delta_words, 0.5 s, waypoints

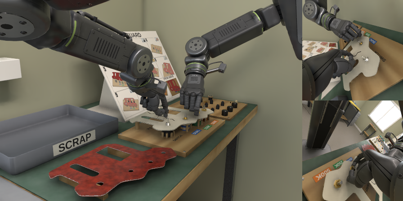R 129 244 733, -1 100 -5, -25 -6 -97, 2, tips 15 29 89, 16 51 91, 5 36 58, -8 34 53, -17 33 47. L 5 237 675, -9 99 11, -52 5 -85, 0, tips 27 -66 80, 24 -92 102, 5 -33 54, -8 -32 50, -19 -32 46. Base. Camera 273, 0 26 96, 100 -1 0

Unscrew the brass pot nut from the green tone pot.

R left 2 up 1 near 1 cw 7 open 5t500497500i499502500m500500502r500500501l500500501 L left 3 down 12 near 3 tipnear 2 tipleft 2 open 1t500500500i500521504m500500500r500500500l500500500
